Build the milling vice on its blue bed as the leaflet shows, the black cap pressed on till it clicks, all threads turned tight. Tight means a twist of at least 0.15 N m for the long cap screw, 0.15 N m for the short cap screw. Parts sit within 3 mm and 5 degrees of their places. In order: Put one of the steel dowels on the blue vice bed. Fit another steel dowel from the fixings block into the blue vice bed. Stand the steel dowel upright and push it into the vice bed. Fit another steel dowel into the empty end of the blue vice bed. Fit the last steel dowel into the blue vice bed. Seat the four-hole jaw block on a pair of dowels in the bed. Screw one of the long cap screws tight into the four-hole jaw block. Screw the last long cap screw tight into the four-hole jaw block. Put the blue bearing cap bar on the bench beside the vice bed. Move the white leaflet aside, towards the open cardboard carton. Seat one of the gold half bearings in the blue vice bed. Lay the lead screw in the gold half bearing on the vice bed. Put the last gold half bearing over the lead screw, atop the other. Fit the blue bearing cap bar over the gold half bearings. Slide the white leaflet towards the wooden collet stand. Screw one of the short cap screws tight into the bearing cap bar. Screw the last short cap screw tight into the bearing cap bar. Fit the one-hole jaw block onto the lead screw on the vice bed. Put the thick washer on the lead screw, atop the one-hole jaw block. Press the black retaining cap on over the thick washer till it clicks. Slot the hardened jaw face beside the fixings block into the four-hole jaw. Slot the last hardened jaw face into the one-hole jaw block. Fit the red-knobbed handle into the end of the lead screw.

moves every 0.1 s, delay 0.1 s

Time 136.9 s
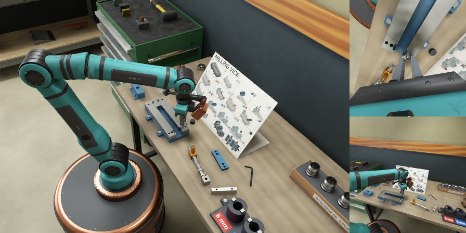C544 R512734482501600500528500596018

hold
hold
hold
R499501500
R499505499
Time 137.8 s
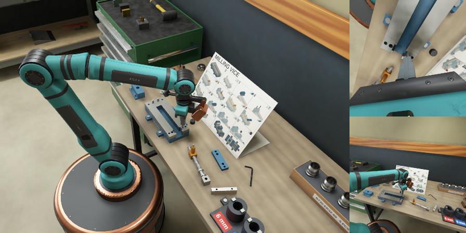C544 R512736482501600500528500596000

R499517500
R499517499
R499518499
hold
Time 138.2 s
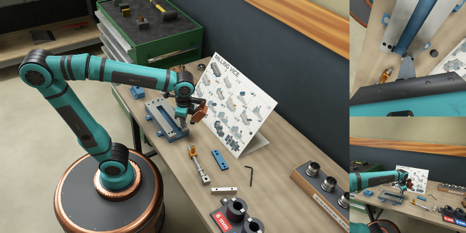C544 R512738482502600500528500596000

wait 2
R499504505
R498493513500499500500
R493487530500498500500
R487483546501496500500
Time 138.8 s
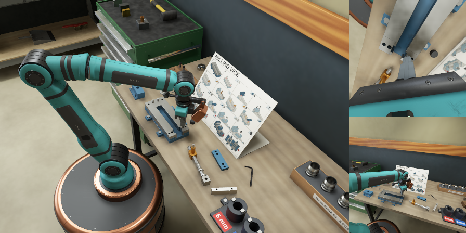C544 R512738483501600499528500596000

R481485557501493500500
R477488563501492500500
R476490567501491500500
R476492568501491501500
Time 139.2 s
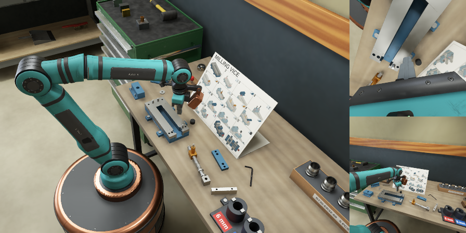C544 R507734500502600499522500598000

R478493570501490501526
R479494572501490501500
R482494575501490501500
R485494579501491501500
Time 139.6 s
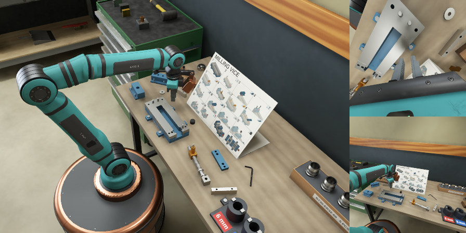C544 R500731523501600499511501599026

R490496581501493501500
R496497583501495501500
R504500581
R517504576
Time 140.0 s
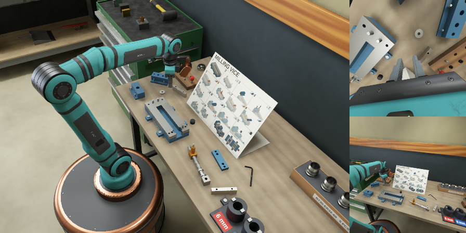C544 R497730549501600499502501600026

R530509567
R543515553
R547519539
R541518526
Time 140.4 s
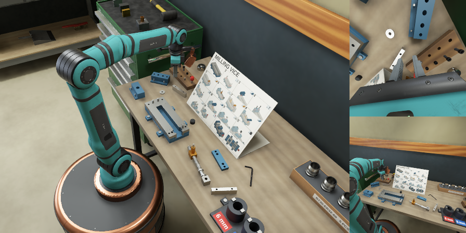C544 R505733572500600499501501600026

R528514516
R515507508
hold
R501500500
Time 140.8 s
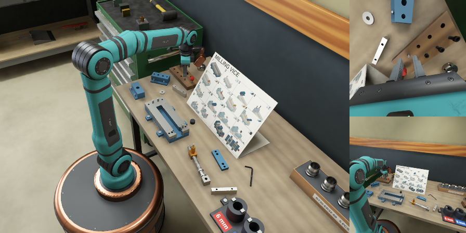C544 R517739579500600500501500600026

hold
hold
R499506499
R499512499
R499515500
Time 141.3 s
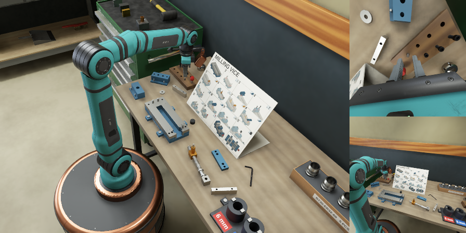C544 R517739579500600500501500600026

R500514500
R500512499
R500511499
R499509499
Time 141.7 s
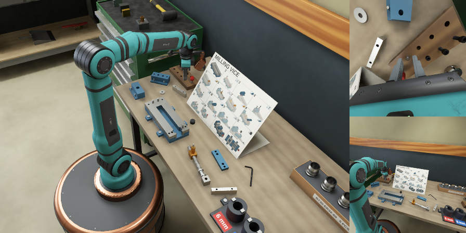C544 R517744580500600500501500600026

R499506499
R499503499
hold
hold
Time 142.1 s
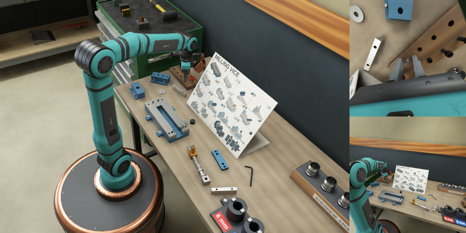C544 R517747579500600500501500600026

R500499499500500500474
hold
hold
hold
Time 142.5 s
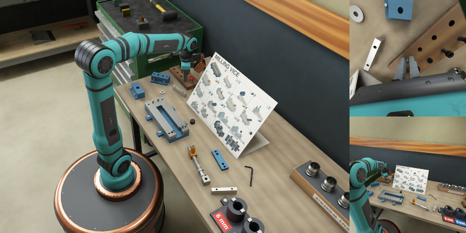C544 R517747579500600500501500600009

hold
hold
R499488499
R498479498
R490474494
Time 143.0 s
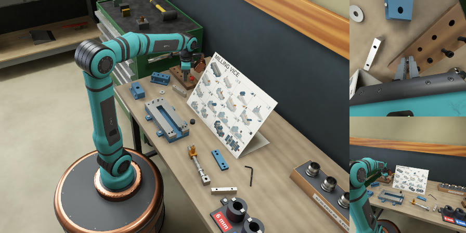C544 R517747579500600500501500600009

R479476488
R463477478
R451477468
R450479453
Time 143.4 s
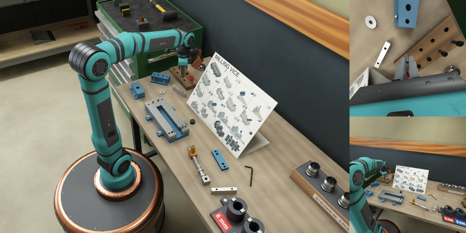C544 R511739576500600500501500600009

R456482439
R471487428
R484491421
R496494418
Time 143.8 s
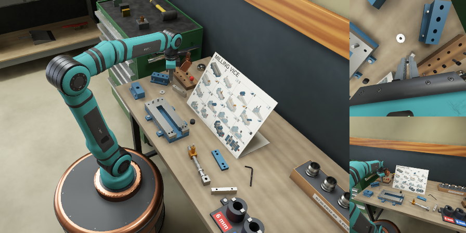C544 R496733559500600500501500600009

R502496416
R505496418
R507497420
R507498425
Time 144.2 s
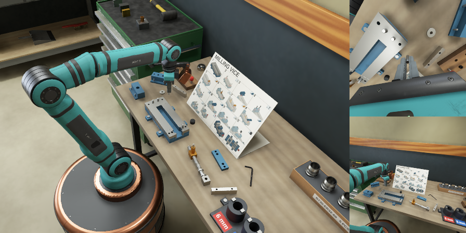C544 R496731532499600501501499600009

R507498428
R505499431
R504500432
R503500434
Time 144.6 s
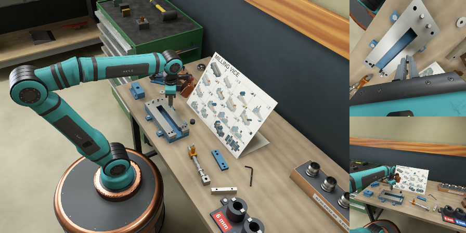C544 R498731508500600501501499600009

R503502434
R503504435
R503507444
R504509458
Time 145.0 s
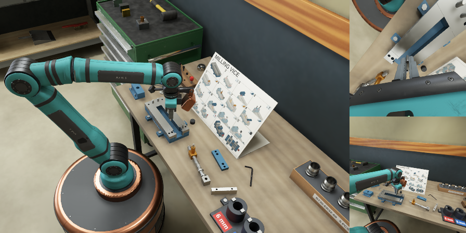C544 R498732486500600501501499600009

R504507474
R504504487
hold
R501500498
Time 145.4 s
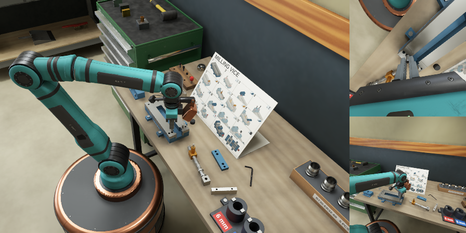C544 R499734475500600500501500600009

hold
hold
R500502499
R500505499
R500508500
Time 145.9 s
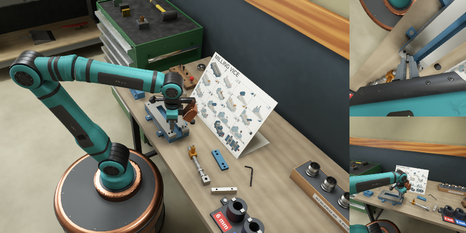C544 R499735475500600500501500600009

R500509500
R500509500
R500509500
hold
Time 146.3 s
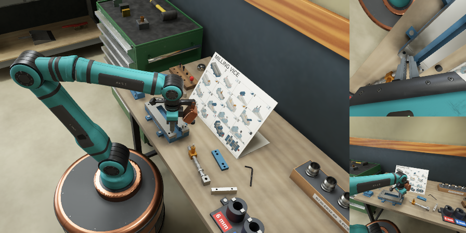C544 R500737475500600500501500600009

R500506499
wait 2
R500502499
R500500499500500500510
R500499499500500500508
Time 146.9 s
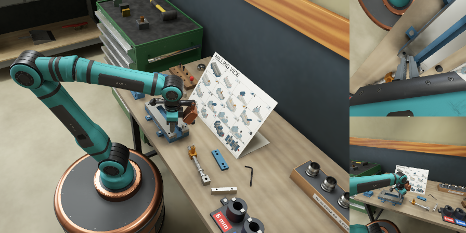C544 R500738475500600500501500600009

hold
hold
R499497500
R499492500
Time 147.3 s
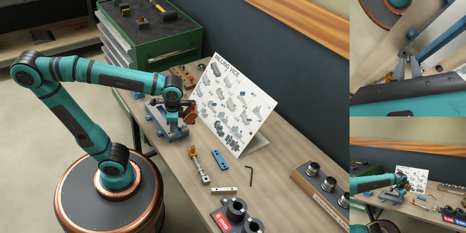C544 R500738475500600500501500600017

R498486500
R499486499
R499490499
hold
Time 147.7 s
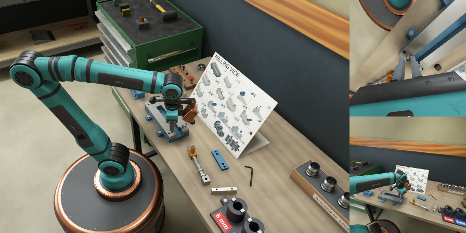C544 R499735475500600500501500600017

R500497500
hold
R500499500500500500483
hold
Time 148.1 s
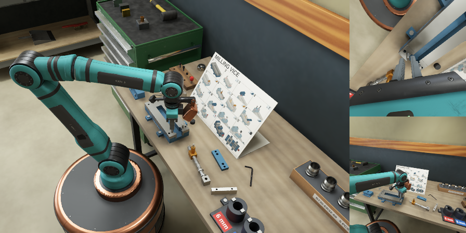C544 R499734475500600500501500600017

hold
hold
R499502499
R499506499
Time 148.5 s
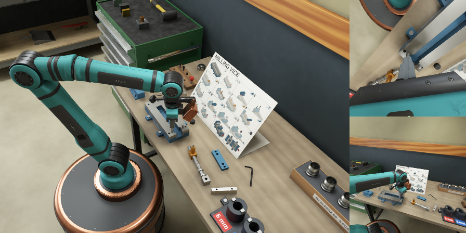C544 R499734475500600500501500600000

R499510500
R500512500
R500513500
R500517500
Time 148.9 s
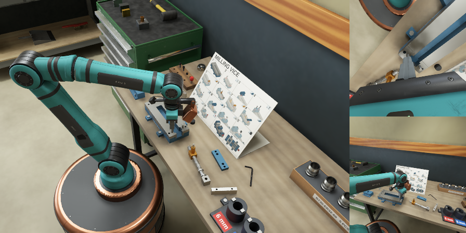C544 R499736475500600500501500600000

R500520500
R500522499
R500521499
hold
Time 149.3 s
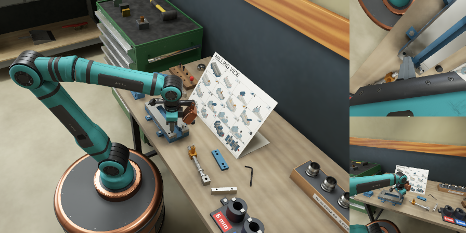C544 R499738475501600500501500600000

hold
hold
R499501504500496500500
R498486511500491500500
R495479528500480500500
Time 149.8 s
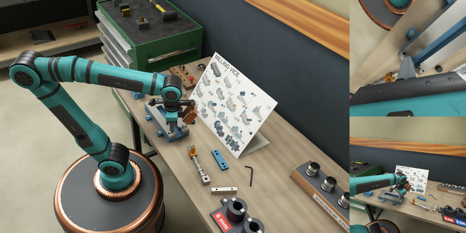C544 R499738476501600500498500600000

R492476544500470500500
R490483556500462500500
R489489561501458500500
R490493562501456500500
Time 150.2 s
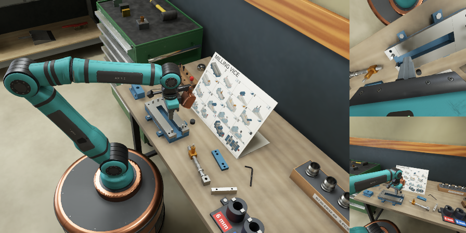C544 R497732490501600499467501594000

R489495563501455500500
R489496564501453501500
R489497566501451501540
R489497568501448501540
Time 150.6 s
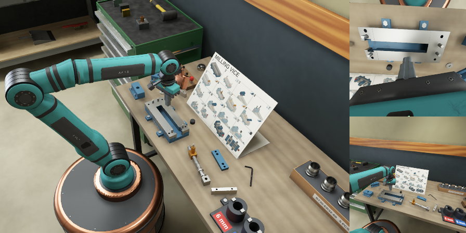C544 R494730511501600499424501565001

R488498570501446501540
R487499575501442501522
R487500580501438501500
R486501583501436501500
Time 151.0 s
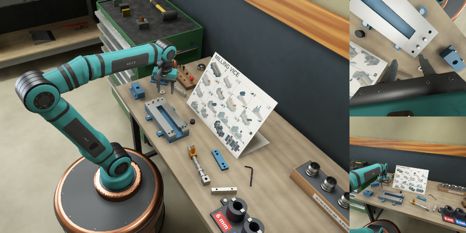C544 R491730534500600499400500508056

R486502584501436501500
R485503585501438500500
R485506584501440500500
R486512579501444501500
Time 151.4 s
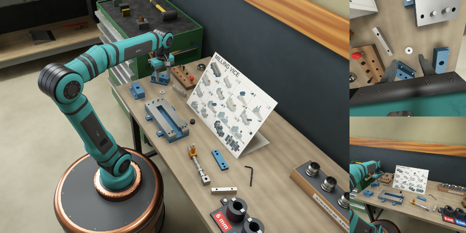C544 R487731562501600499420500440056

R488517570501451501500
R491522551501464501500
R494522531501476500500
R497515514
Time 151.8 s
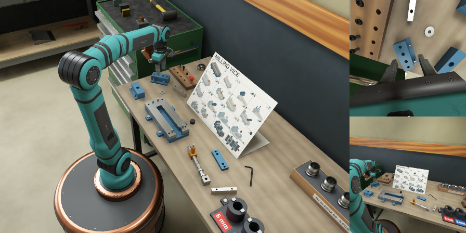C544 R483737583500600499461499408056

hold
R499502501
hold
hold
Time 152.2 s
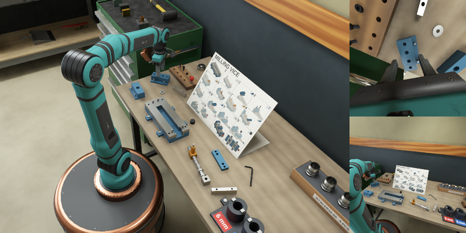C544 R483741586500600500468500405056

R500500499
R500505499
R500511498
R499516499
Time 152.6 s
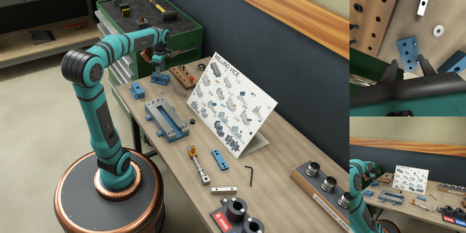C544 R483742586500600500468500405056

R499517499
R499518499
R500517499
R500513499
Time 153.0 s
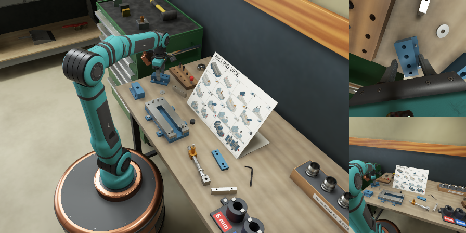C544 R483748586500600500468500405056

R500508499
hold
R499501499
hold
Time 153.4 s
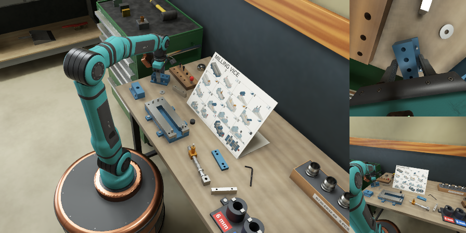C544 R483751586500600500468500405056

R499499499500500500460
R500499499500500500460
R500499499500500500460
R500499499500500500490
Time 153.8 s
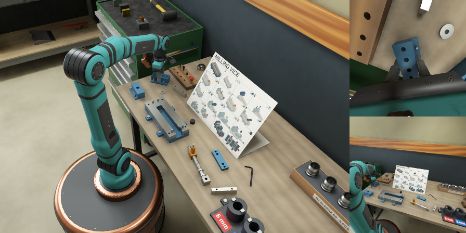C544 R483751586500600500468500405040

R500499499500500500490
R500499499500500500490
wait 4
R500490499
R500480498500499500500
R499464494500496500500
R498452486500491500500
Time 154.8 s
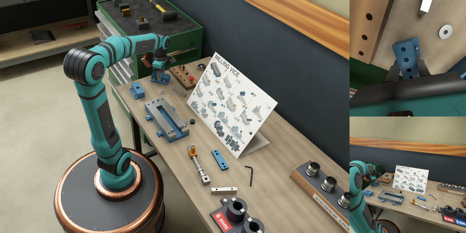C544 R483749585500600499468500405040

R498445472501485500500
R497448456500479500500
R496457441500475500500
R495468431500472500500
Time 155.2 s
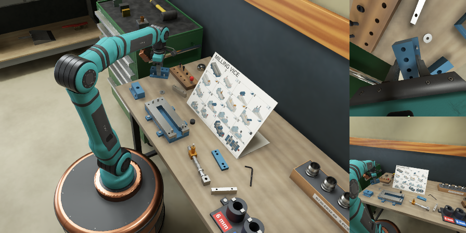C544 R482733576500600500486500401040

R495478425500471500500
R495485422500470500500
R495491422500471499500
R495496424500472499500
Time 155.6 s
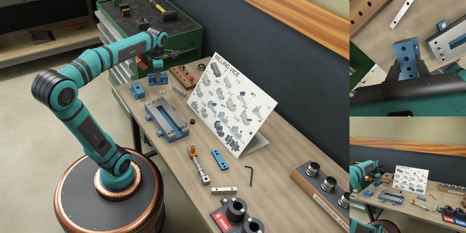C544 R480727552500600501519501402040

R495501433499476499500
R495506444499481500500
R497511462499487500500
R498513478499492500500
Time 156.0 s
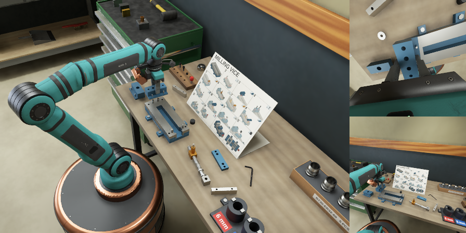C544 R479729530500600501545500411040

R499509490
hold
hold
hold
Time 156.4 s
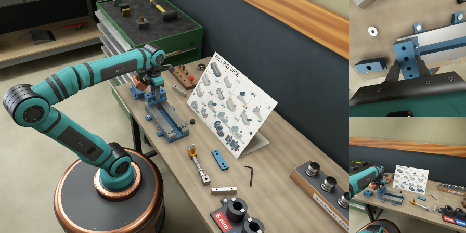C544 R478733526500600500549500413040

R500499500501499497500
R500502500502499494500
R500504500
R499504499
R500503499
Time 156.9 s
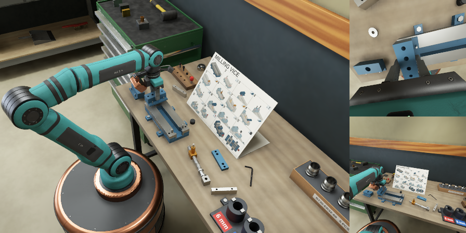C544 R478734526504600501550499413040

R500500499500500499500
hold
hold
hold
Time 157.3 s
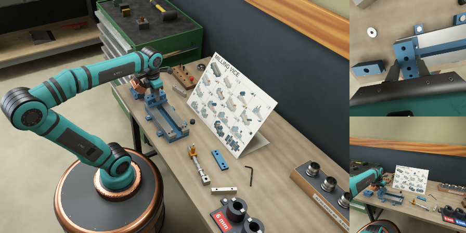C544 R478736526505600502550499413040

R500502499
R500507499
R500508499
R500506499
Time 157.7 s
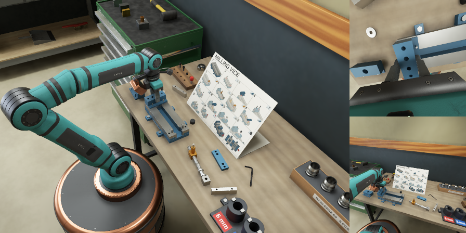C544 R478738526505600502550499413040

hold
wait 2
R500498499
R500493499
R500489499
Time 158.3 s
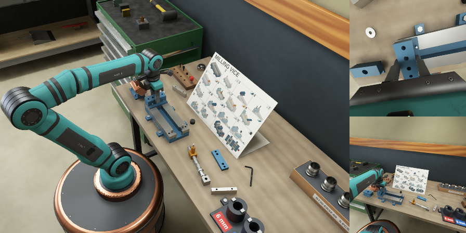C544 R478738526505600502550500413040

R500484499
R499481499
R500482499
R500486499
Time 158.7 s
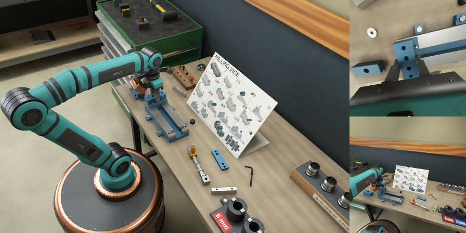C544 R478735526505600502550499413040

hold
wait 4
R499496500
R499496501
hold
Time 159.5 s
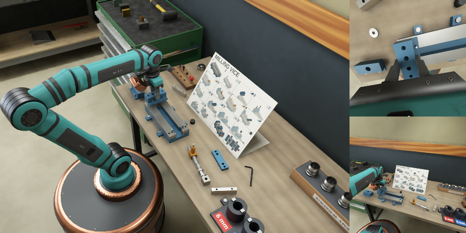C544 R479733526506600502550499413040

hold
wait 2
R499497500
R499499500
R499502500
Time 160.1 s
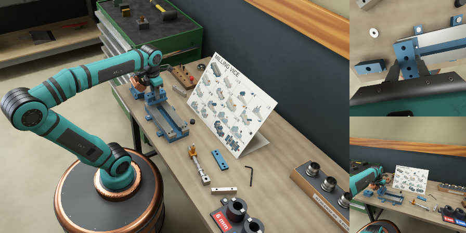C544 R478733527506600502550499413040

hold
hold
hold
hold
